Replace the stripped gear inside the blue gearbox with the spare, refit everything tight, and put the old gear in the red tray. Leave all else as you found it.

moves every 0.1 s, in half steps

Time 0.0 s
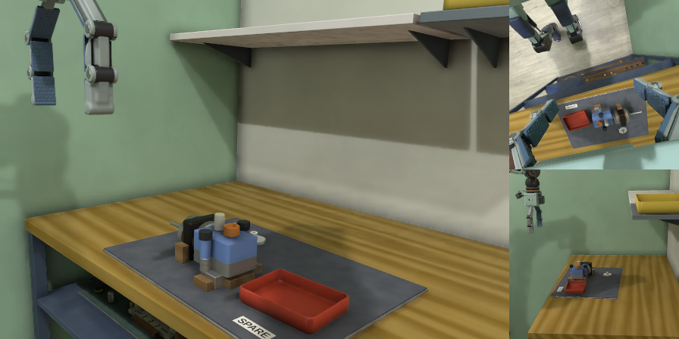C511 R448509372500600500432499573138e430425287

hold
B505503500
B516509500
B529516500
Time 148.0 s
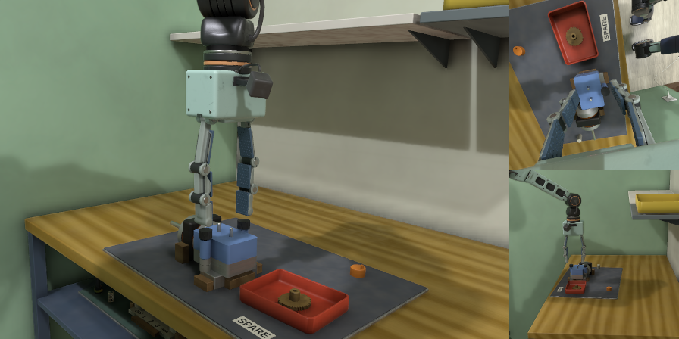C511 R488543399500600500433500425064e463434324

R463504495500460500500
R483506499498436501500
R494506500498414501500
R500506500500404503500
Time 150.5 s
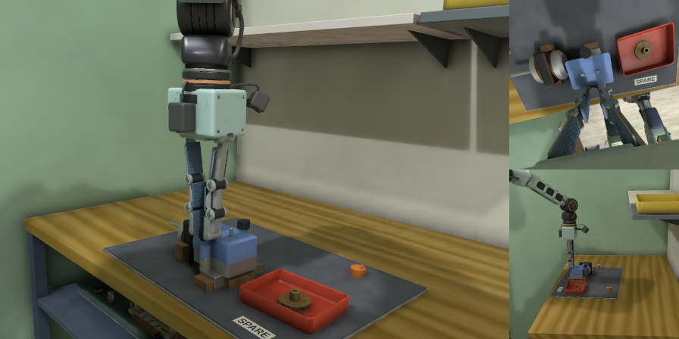C511 R483549398500600500572500430017e473438321

R500500500500500500494
hold
hold
R500500500500544500500
R500502500500590500500
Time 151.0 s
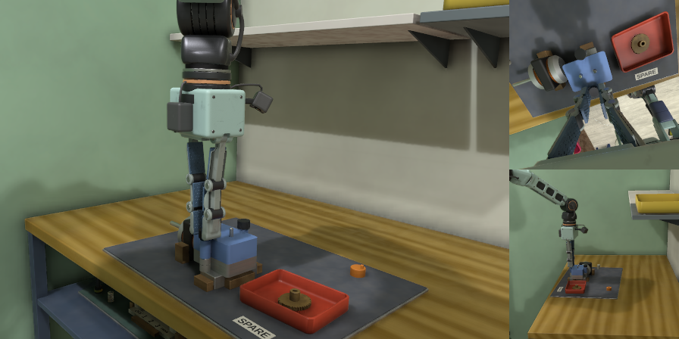C511 R483549398500600500554500416017e472437321

R500502500500610500500
R500502500500610500500
R500502500500612500500
R500502500500612500500
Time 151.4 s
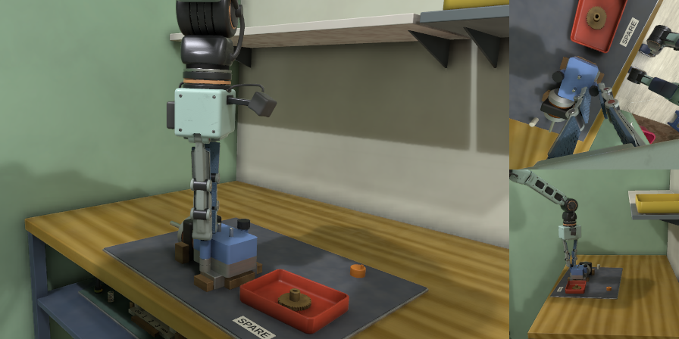C511 R483549398500600500474500404017e466435324

R500502500500610500500
R502502499499610498500
R500502497499612498500
R500502497499610498500
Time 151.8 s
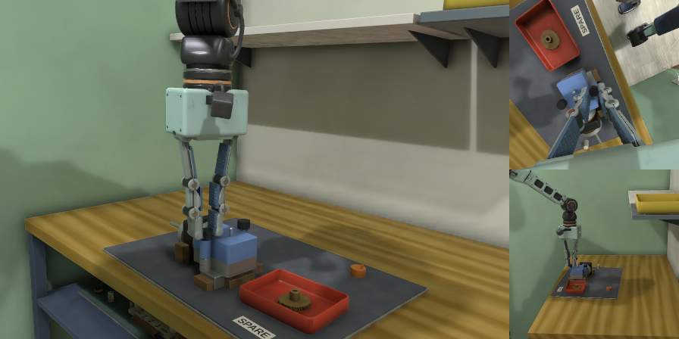C511 R483549398500600500411500454017e461434326

R500502497500610500500
R500502497500612500500
R499502498499612498500
R499502498499612498500
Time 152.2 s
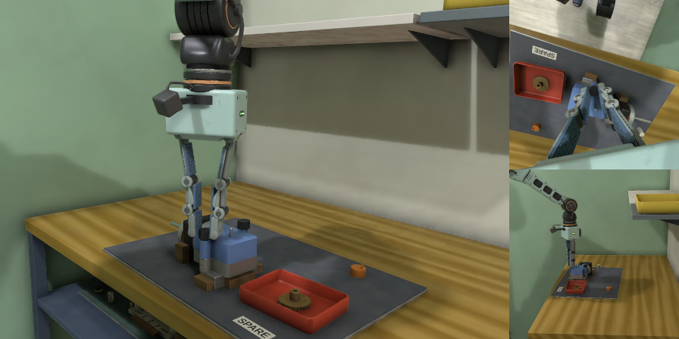C511 R483549398500600500406500535017e457434328

R499502498499610498500
R499502498499612498500
R499502498500610500500
R499502498500610500500
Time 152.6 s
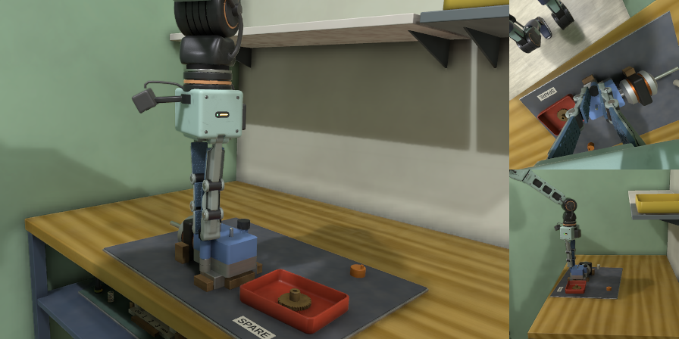C511 R483549398500600500464500593017e453433330

R499502498500614500500
R499502498500610500500
R499502498500612500500
R499502498500610500500
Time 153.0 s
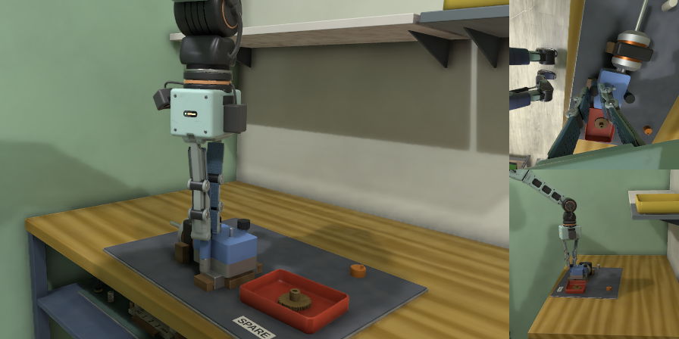C511 R483549398500600500544500590017e449433331

R500502500500610500500
R500502500499612498500
R500502500499612498500
R500502500500602500500
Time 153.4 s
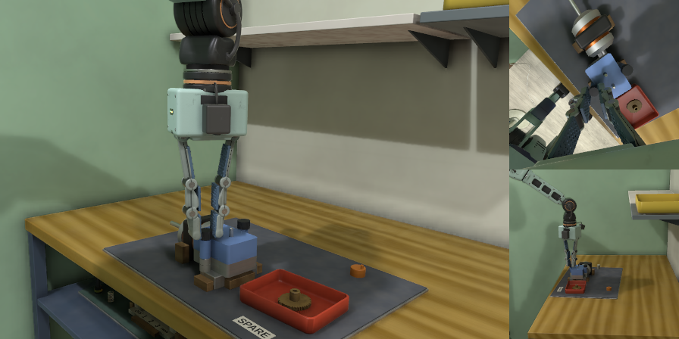C511 R483549398500600500596500527017e446434333

R500502500500564500500
R500502500500522500500
hold
hold
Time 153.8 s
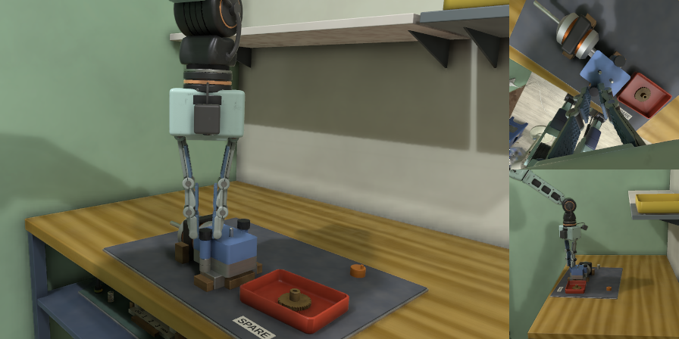C511 R483549398499600500600501509017e444434334

R500502500500498500510
hold
hold
hold
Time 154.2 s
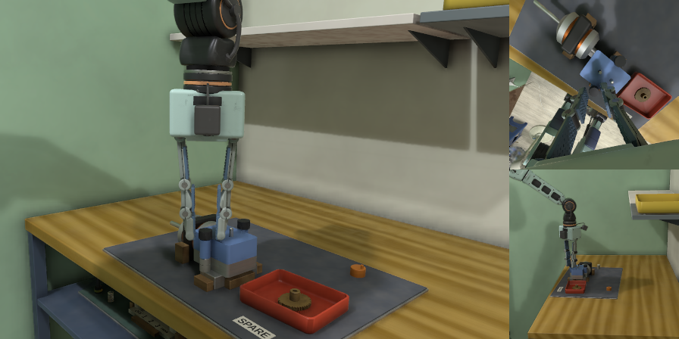C511 R483549398499600500600501509027e445434334

R500500500500492500500
R501500502500454500500
R501500502500414500500
R502500499500394500500
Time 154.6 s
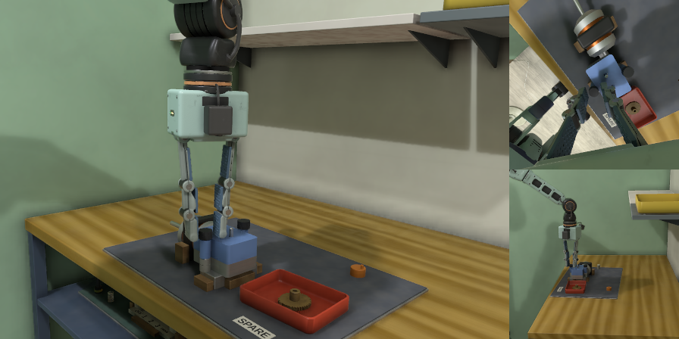C511 R483549398500600500586500551028e446434334

R500500500500390500500
R500500500500388500500
R500500500500390500500
R500500500500388500500
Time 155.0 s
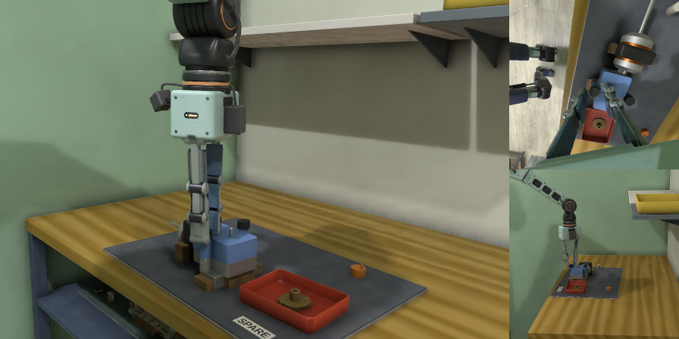C511 R483549398500600500530500595027e449433331

R500498500498390501500
R500500500498388501500
R500500500501388502500
R500500500501390502500
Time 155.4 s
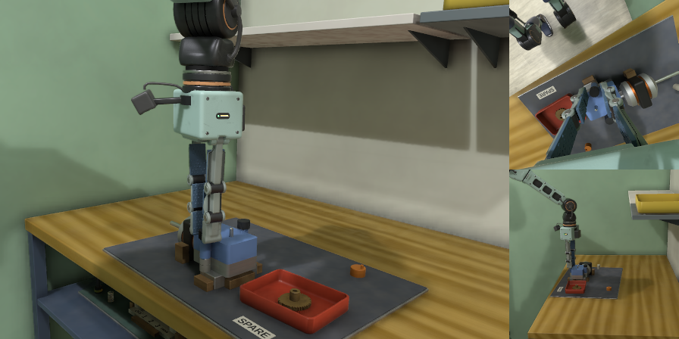C511 R483549398500600500441500581028e453433330

R500498500500390500500
R500500500498388501500
R500500500498388501500
R500500500500390500500
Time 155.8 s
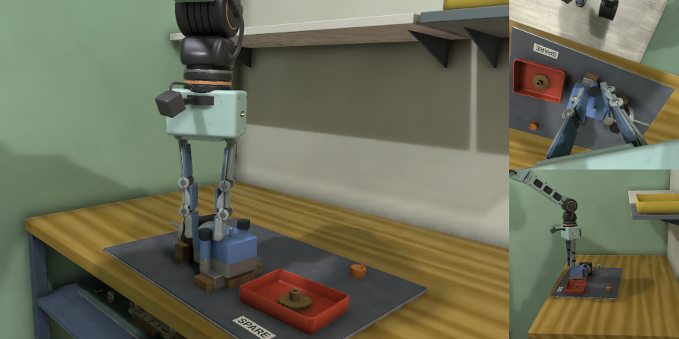C511 R483549398500600500402500522027e457434328

R500500500500386500500
R500500500500388500500
R500500500500390500500e526504488
R499500498500388500500
